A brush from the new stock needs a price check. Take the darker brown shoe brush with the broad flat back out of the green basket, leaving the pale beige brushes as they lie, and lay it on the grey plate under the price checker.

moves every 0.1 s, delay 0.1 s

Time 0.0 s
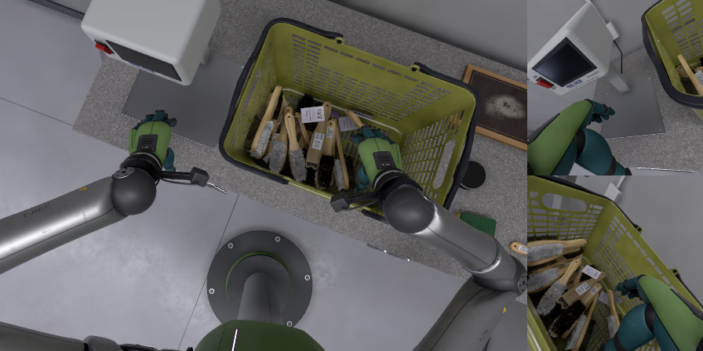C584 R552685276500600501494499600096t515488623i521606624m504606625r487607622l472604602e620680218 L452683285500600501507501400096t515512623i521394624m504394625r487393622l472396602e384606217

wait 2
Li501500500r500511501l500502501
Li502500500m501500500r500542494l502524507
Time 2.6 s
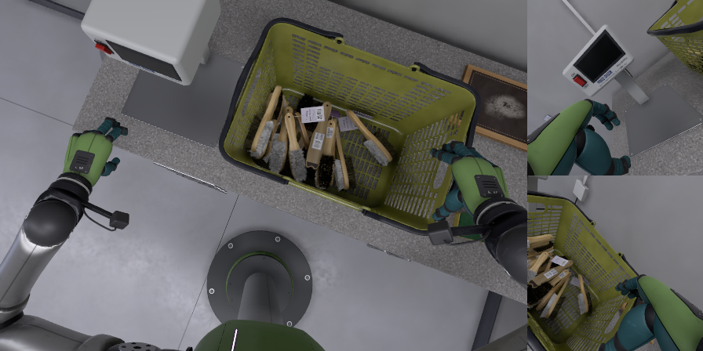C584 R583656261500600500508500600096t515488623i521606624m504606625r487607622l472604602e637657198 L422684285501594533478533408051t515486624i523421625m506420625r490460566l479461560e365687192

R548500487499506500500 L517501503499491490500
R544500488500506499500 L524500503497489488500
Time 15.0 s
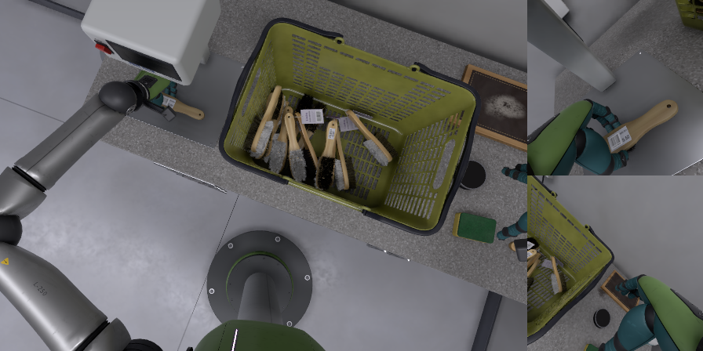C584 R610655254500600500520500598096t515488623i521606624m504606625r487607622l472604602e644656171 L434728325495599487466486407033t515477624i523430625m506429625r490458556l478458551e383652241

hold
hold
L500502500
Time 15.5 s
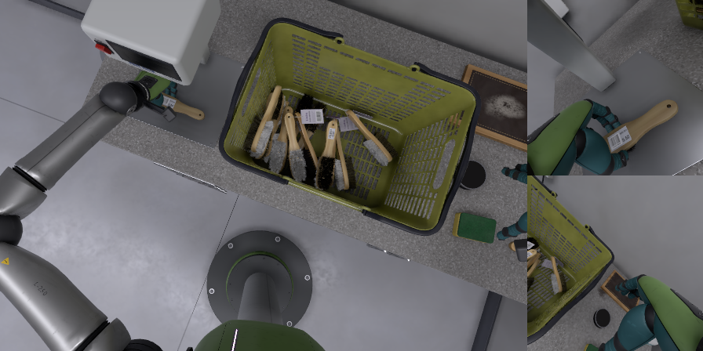C584 R610655253500600500520500598096t515488623i521606624m504606625r487607622l472604602e644656171 L434728325495599488466487407033t515477624i523430625m506429625r490458556l478458551e383652241

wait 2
Lt501490498i500505499m500504499
Lt501500500i500501500m500501500
Lt500501500i500499500m500499500
Lt500501500i500498500m500498500
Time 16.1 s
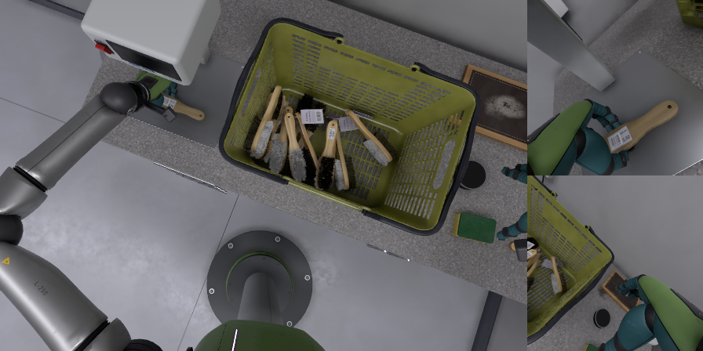C584 R610655253500600500520500598096t515488623i521606624m504606625r487607622l472604602e644656171 L434729325495599488466487407035t516478624i524430626m506428625r490458556l478458551e384652241

Lt500501500i500498500m500497500
Lt500502500i500497500m500497500
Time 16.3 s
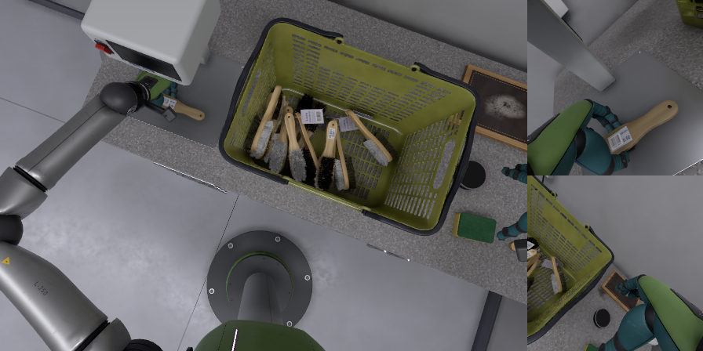C584 R610655253500600500520500598096t515488623i521606624m504606625r487607622l472604602e644656171 L434729325495599488466487407037t516480624i524429626m506428625r490458556l478458551e384652241

Lt499508500i500491500m500492500r500500503l500501503
Lm500494500r500501504
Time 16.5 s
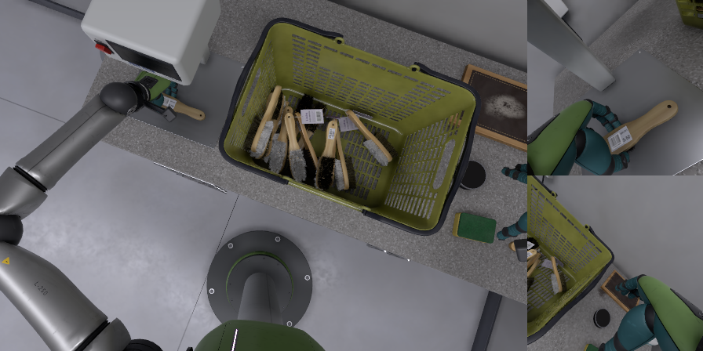C584 R610655253500600500520500598096t515488623i521606624m504606625r487607622l472604602e644656171 L434729325495599488466487407039t516480624i524427626m506425625r490458556l478458551e384652241

Lm500496500r500503504l501502506
Lr500501505l500501504
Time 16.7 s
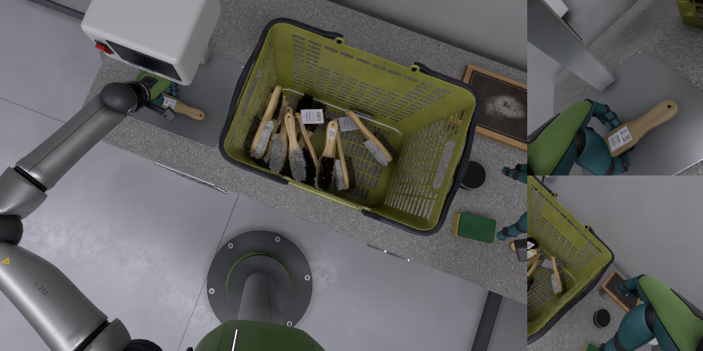C584 R610655253500600500520500598096t515488623i521606624m504606625r487607622l472604602e644656171 L434729325495599488466487407051t515486624i524420626m506420625r490458559l478459553e384652241

Lr500500504l500500503
Lr500499503l500500502
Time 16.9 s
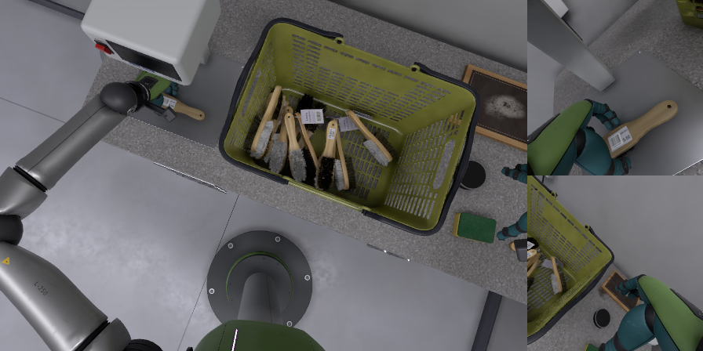C584 R610655253500600500520500598096t515488623i521606624m504606625r487607622l472604602e644656171 L434729325495599488466487407054t515488624i524419626m506419625r490460562l478460556e384652241

L500495500501500499500r500500502
L500487500502500499500r500500502l500500501
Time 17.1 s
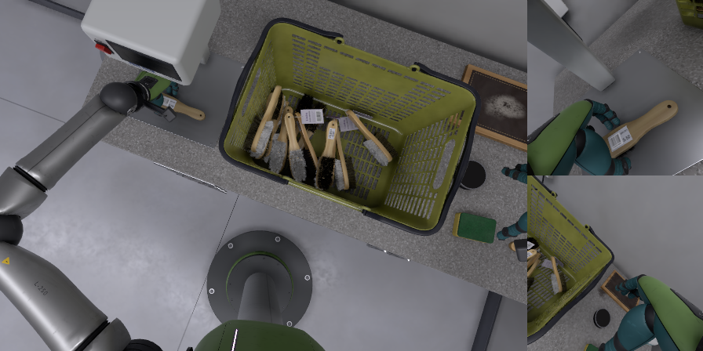C584 R610655253500600500520500598096t515488623i521606624m504606625r487607622l472604602e644656171 L434729325495599488466487407054t515488624i524419626m506419625r490459564l478460558e384652241

L499479496504500499500l501500501
L496473490506500498500r500500501
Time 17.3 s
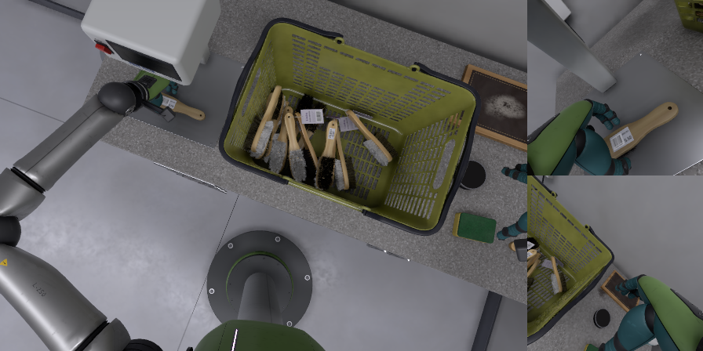C584 R610655254500600500520500598096t515488623i521606624m504606625r487607622l472604602e644656171 L435726325496599489465488407054t515488624i524419626m506419625r490460565l478460558e383652240

L492472480505500498500e479491474
L488475468504500498500l500501501e475493466
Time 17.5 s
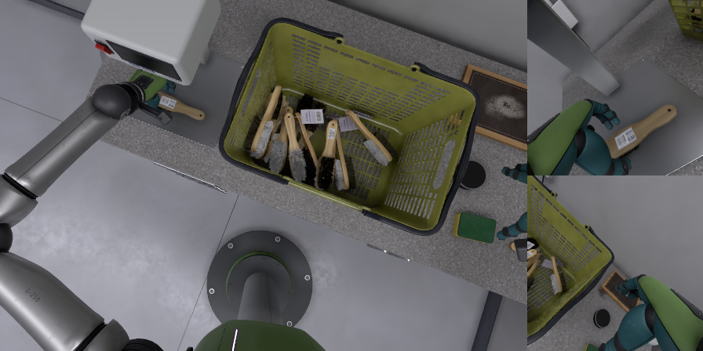C584 R610655254500600500520500598096t515488623i521606624m504606625r487607622l472604602e644656171 L434720323497600494465493406054t515488624i524419626m506419625r490459566l479460559e379650236

L486479462503500499500
L486481463502500499500
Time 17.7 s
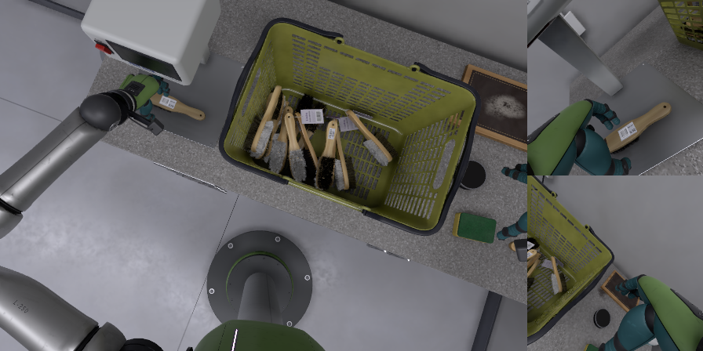C584 R610655254500600500520500598096t515488623i521606624m504606625r487607622l472604602e644656171 L432715317498600497465497406054t515488624i524419626m506419625r490460566l479461559e374649229

L488484468501500499500
L490487474
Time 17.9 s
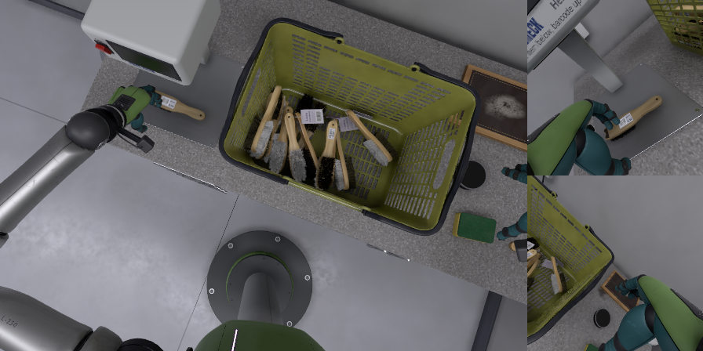C584 R610655253500600500520500598096t515488623i521606624m504606625r487607622l472604602e644656171 L429712310499600499465498406054t515488624i524419626m506419625r490460566l479461560e368649220

L493492482500500500500
hold
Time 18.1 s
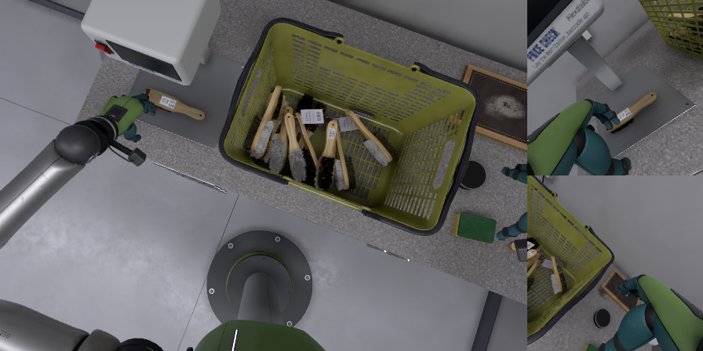C584 R610655253500600500520500598096t515488623i521606624m504606625r487607622l472604602e644656170 L426708303500600500466500406054t515488624i524419626m506419625r490460566l479461560e365650214

L500500499
hold
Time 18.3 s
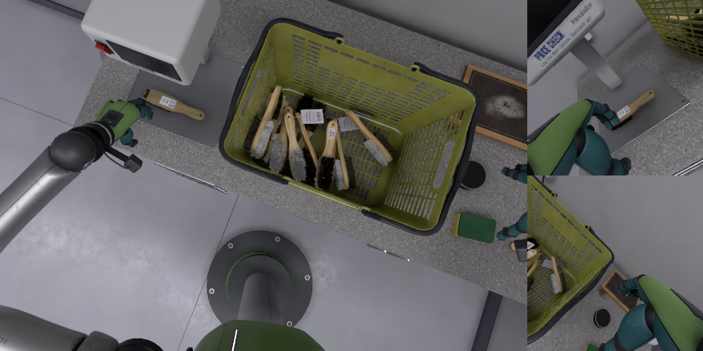C584 R610655253500600500520500598096t515488623i521606624m504606625r487607622l472604602e644656171 L425707301500600500466500406054t515488624i524419626m506419625r490460566l479461560e364651212

hold
hold
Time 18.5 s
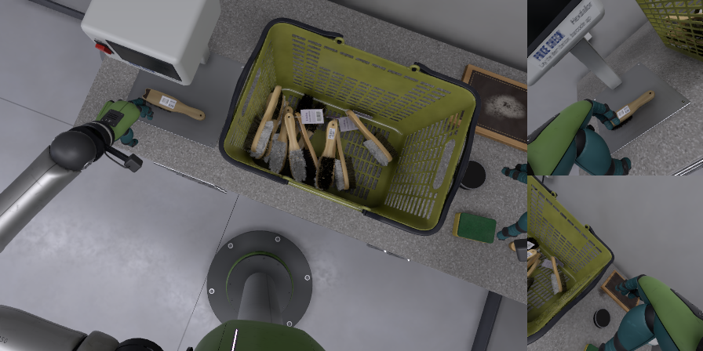C584 R610655253500600500520500598096t515488623i521606624m504606625r487607622l472604602e644656171 L426707301500600500466500406054t515488624i524419626m506419625r490460566l479461560e364651212

L500500500
hold
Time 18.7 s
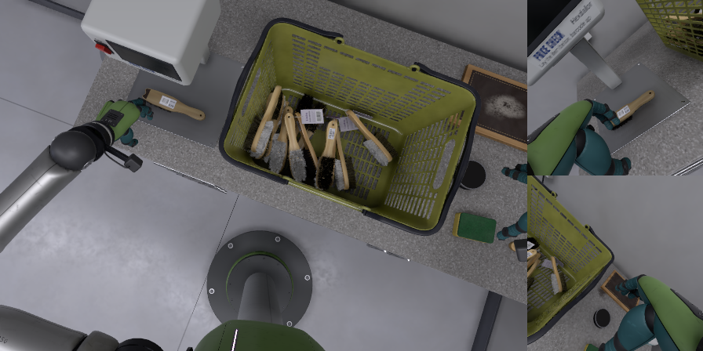C584 R610655253500600500520500598096t515488623i521606624m504606625r487607622l472604602e644656171 L426707301500600500466500406054t515488624i524419626m506419625r490460566l479461560e364651212

hold
hold
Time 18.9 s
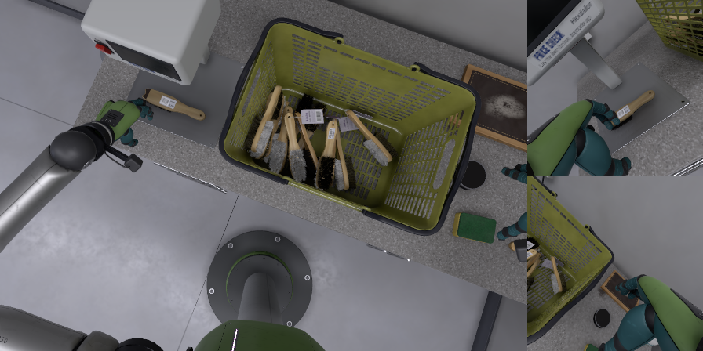C584 R610655253500600500520500598096t515488623i521606624m504606625r487607622l472604602e644656171 L426707301500600500465499406054t515488624i524419626m506419625r490460566l479461560e364651212

hold
hold
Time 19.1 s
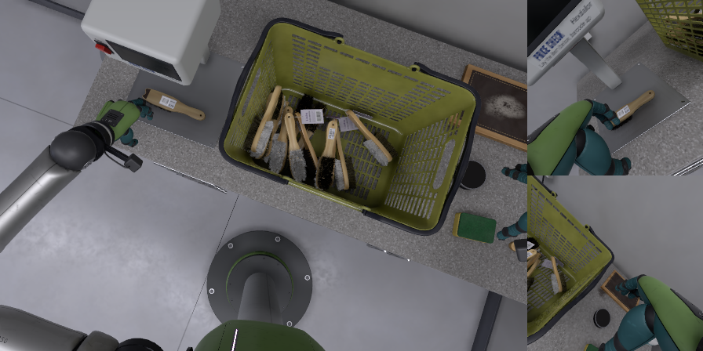C584 R610655254500600500520500598096t515488623i521606624m504606625r487607622l472604602e644656171 L426707301500600500465499406054t515488624i524419626m506419625r490460566l479461560e364651212

done
